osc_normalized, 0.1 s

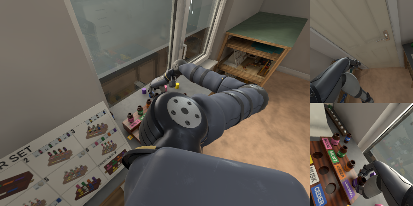R 182 -629 96, 0 0 -100, 100 -1 0, 23, tips 14 28 124, 23 65 125, 6 66 125, -10 43 56, -22 41 51. L 440 320 475, 0 0 -100, -100 0 0, 96, tips 15 12 123, 21 -106 124, 4 -106 125, -13 -107 122, -28 -104 102. Base. Head -77 46. Camera 68 -79 624, 16 -68 -72, -97 -22 0

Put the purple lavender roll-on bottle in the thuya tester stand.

[0.000, 0.000, 0.000, 0.000, 0.000, 0.000, 0.84, -0.006, -0.037, 0.019, 0.006, 0.017, 0.012, 0.001, 0.011, 0.006, 0.000, 0.000, 0.000, 0.000, 0.000, 0.000, 0.000, 0.000, 0.000, 0.000, 0.000, 0.000, -1.00, 0.000, 0.000, 0.000, 0.000, 0.000, 0.000, 0.000, 0.000, 0.000, 0.000, 0.000, 0.000, 0.000, 0.000, 0.000, 0.000, 0.000, 0.000, 0.000, 0.000]
